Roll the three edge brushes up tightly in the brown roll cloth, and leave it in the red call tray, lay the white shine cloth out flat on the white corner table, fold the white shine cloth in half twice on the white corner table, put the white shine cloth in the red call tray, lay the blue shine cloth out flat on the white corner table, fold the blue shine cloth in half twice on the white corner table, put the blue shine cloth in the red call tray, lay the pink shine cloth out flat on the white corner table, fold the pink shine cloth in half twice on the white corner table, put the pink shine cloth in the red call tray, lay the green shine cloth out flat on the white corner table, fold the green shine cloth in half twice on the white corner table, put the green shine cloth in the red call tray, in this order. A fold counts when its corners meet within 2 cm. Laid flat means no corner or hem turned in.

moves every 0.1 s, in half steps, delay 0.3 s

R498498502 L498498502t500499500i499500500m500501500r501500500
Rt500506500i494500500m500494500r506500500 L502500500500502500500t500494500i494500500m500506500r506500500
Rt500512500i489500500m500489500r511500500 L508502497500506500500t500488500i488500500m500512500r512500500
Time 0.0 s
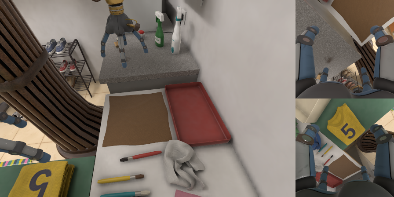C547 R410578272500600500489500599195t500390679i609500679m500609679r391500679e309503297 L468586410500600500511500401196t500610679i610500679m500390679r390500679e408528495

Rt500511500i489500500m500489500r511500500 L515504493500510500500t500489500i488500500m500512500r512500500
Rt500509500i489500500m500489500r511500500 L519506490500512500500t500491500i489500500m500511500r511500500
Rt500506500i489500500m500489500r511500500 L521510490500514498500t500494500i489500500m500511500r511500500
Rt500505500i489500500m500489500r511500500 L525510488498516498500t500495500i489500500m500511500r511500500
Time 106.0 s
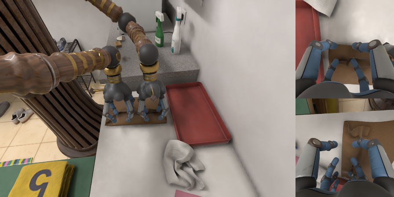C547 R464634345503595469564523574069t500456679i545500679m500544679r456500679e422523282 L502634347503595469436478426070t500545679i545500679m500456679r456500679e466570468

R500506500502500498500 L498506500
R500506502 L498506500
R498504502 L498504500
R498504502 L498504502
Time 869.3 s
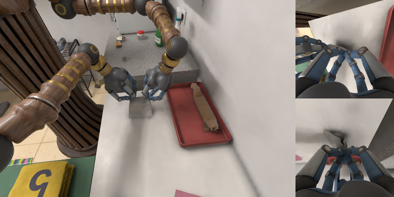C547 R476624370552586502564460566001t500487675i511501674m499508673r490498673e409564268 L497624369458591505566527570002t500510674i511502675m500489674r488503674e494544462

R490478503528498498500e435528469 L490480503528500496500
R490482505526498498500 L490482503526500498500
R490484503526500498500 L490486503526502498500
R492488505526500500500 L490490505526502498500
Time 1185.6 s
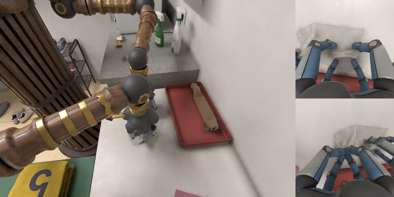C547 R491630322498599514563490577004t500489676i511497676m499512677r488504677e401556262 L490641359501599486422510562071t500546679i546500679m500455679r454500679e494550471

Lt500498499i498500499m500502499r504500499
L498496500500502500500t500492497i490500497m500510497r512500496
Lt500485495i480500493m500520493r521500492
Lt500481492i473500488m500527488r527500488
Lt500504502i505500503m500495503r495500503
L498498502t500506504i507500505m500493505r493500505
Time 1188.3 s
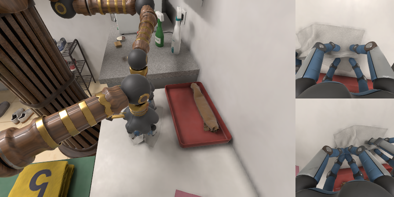C547 R491630322498599514563490577004t500489676i511497676m499512677r488504677e401556262 L490641359501599486422510562052t500536678i535500679m500464678r465500679e494550471

L498500506t500498501i499500502m500500502r501500502
L498500506t500496501i497500501m500503501r504500501
L498498506t500495500i495500500m500504500r505500500
L498498506t500495500i495500500m500505500r506500500
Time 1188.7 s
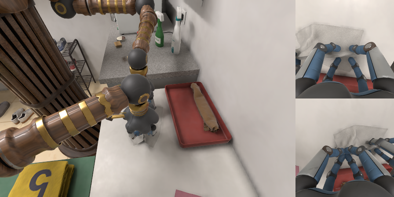C547 R491630322498599514563490577004t500489676i511497676m499512677r488504677e401556262 L490641359501599486422510562044t500532679i531500679m500468678r469500679e494550472

L498498506t500495500i494500500m500505500r506500500
L498500506t500495500i494500500m500505500r506500500
L498500506t500495500i494500500m500505500
L496498506t500495500i494500500m500505500r505500500
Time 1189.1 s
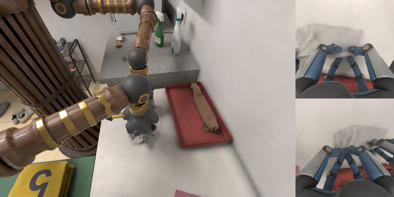C547 R491630322498599514563490577004t500489676i511497676m499512677r488504677e401556262 L490641360501599486422510562033t500526679i526500679m500473679r475500679e494550472

L496498506t500495500m500505500r504500500
L498500506t500494500i495500500m500505500r505501500
Lt500496500i497500499m500505500
L498498504t500494497i490500495m500509496r510500495
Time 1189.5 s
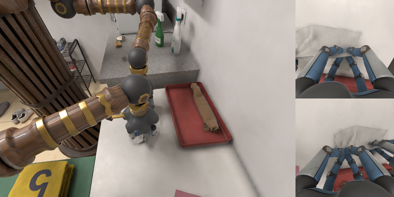C547 R491630322498599514563490577004t500489676i511497676m499512677r488504677e401556262 L489641361501599486422510562022t500520679i519500680m500478679r481500680e494550473

L498498504t500487492i480500488m500519489r521500488
Lt500481488i472500482m500527482r529500481
Lt500482489i474499483r528502481
L498498504
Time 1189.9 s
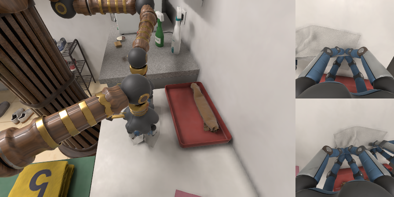C547 R491630322498599514563491577004t500489676i511497676m499512677r488504677e401556262 L489642362501599486422510562008t500514677i512501677m499486677r486498678e494550474

hold
hold
hold
hold
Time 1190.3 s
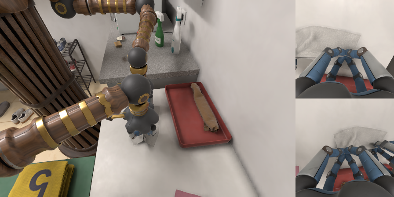C547 R491630322498599514563491577004t500489676i511497676m499512677r488504677e401556262 L489641362501599486422510562005t500512677i510503676m498488676r487498678e494550474

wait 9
L498496502
L498492502
L498490502
L498490502
L496488502
R498496502 L496484502
L494482502
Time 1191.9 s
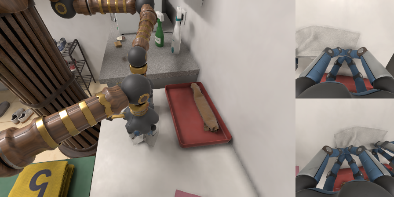C547 R491630322498599514563491577004t500489676i511497676m499512677r488504677e401556262 L489640362501599486422510562005t500512677i510503676m498488676r487498678e494549474

L494482504e500490500
L494482504e502486498
L496480504
R498496502 L494480502
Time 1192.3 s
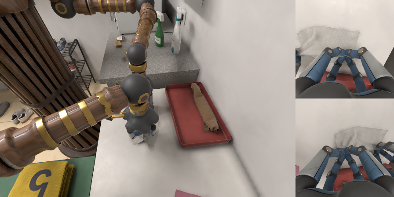C547 R491630322498599514563491577004t500489676i511497676m499512677r488504677e401556262 L489637362501599486422510562005t500512677i510503676m498488676r487498678e494547475

L496476502
L494482504
R498498502 L496482504
R498494502 L496484502
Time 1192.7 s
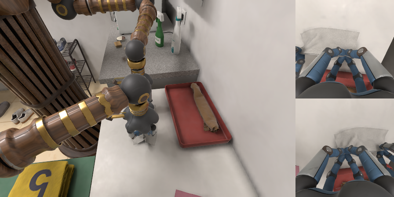C547 R491629322498599514563490577004t500489676i511497676m499512677r488504677e401557261 L488633363501599486422510562005t500512677i510503676m498488676r487498678e494544475

R498492502 L496484502
R498488502 L494482502
R498486502 L496482502
R498484502e506486504 L496484502
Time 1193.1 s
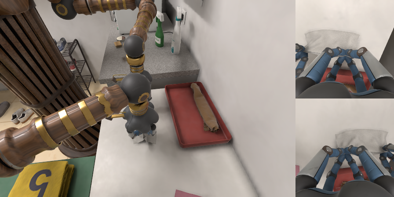C547 R491629322498599514563490577004t500489676i511497676m499512677r488504676e401556261 L487629363501599486422510562005t500512677i510503676m498488676r487498678e494543476

R498482502e506486504 L496484502
R496482502 L496486502
R496486502 L498488502
R498488500 L498488502
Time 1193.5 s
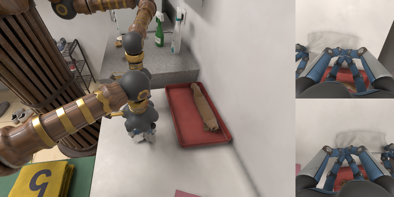C547 R491626322498599514563491577004t500489676i511497676m499512677r488504676e401554261 L487626363501599486422510562005t500512677i510503676m498488676r487498678e494540476

R498490502 L498492502
hold
hold
hold
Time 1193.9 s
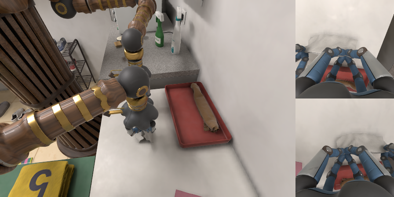C547 R491623322498599514563490577004t500489676i511497676m499512677r488504676e401553261 L486623363501599486422510562005t500512677i510503676m498488676r487498678e494540476

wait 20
R498496502 L498496502
R498490500 L496490502
R496482500 L496482502
R494474500 L494474502
R494470500 L492472505500502498500
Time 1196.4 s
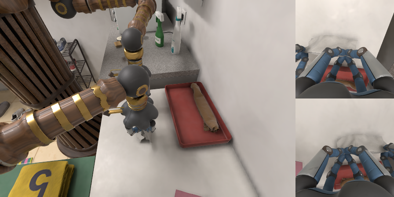C547 R490623322498599514563491577004t500489676i511497676m499512677r488504676e401552261 L486623363501599486422510562005t500512677i510503676m498488676r487498678e494539476

R494474500 L492476505
R492482503 L492480503e500488494
R488488501 L488486501500500502500e499490492
R482492499500500502500 L482492499500500504500
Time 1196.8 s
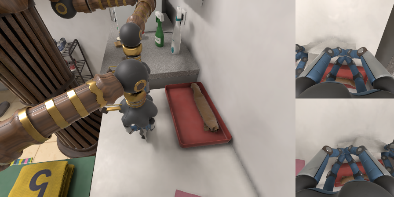C547 R490617322498599514563490577004t500489676i511497676m499512677r488504676e400550260 L485618364502599486423510563005t500512677i510503676m498488676r487498678e493536477

R474494498500502506500 L472496500500500506500
R468494499499502508500e492492495 L468496499498500506500
R462496499499500510500e492490495 L462498499499500508500
R458496499499498510500 L458498499499500510500
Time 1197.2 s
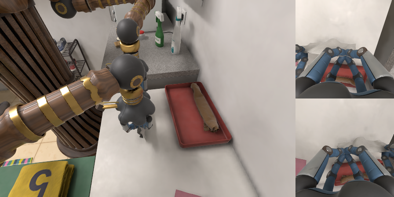C547 R487615322497599514563491577004t500489676i511497676m499512677r488504676e398549259 L482615363500599486423509563005t500512677i510503676m498488676r487498678e493535476

R458496497499500510500 L458496499499500512500
R458498497499500512500 L460498499499500512500
R462498499499500512500 L462498499499500510500
R466498499499500510500 L466498499499500508500e502508494
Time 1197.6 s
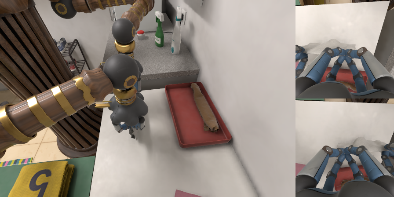C547 R478615321491599513564496577004t500489676i511497676m499512677r488504676e395548257 L473615362494599485422504563005t500512677i510503676m498488676r487498678e494538475

R474498500499500508500 L472498500499500508500
R480498502 L480498502
R488500503500500504500 L490500503
L496496502500500502500
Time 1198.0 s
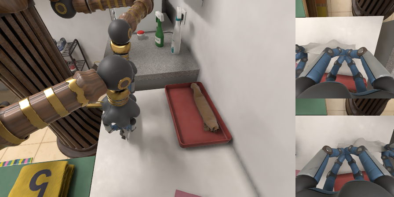C547 R470614320483598512564501577004t500488676i511497676m499513677r488504676e393546256 L466615361487598485422499563005t500512677i510503676m498488676r487498678e494539475

L498498502
hold
hold
hold
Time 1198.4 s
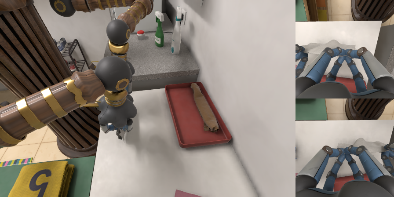C547 R468614320481597512564503577004t500488676i511497676m499512677r488504676e393546256 L464615361484598485422497563005t500512677i510503676m498488676r487498678e494540474

hold
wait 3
R506502502498498502500 L506504504498500502500
R512508503498498506500 L512510505498500506500
R516512505499500508500 L519514507499500508500
